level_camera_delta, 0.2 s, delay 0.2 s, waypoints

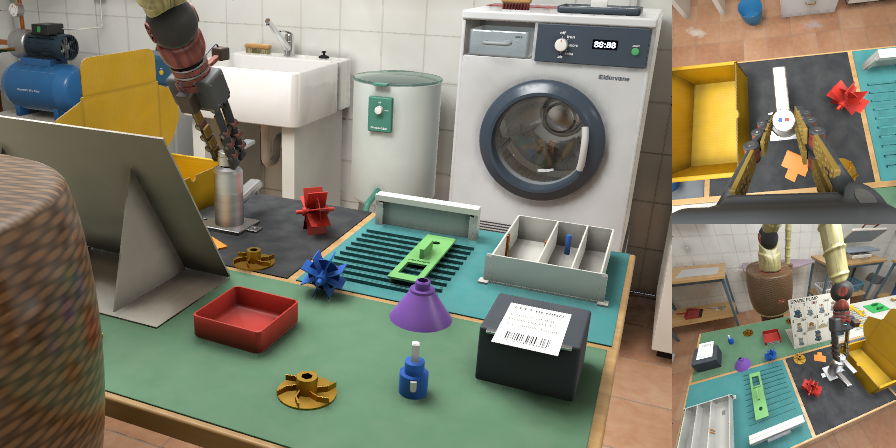R -201 341 1326, 22 88 43, 89 1 -46, 34. Base. Camera 491, 1 34 94, 100 -2 0

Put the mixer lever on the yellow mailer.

R500481500499501501466 B501500500
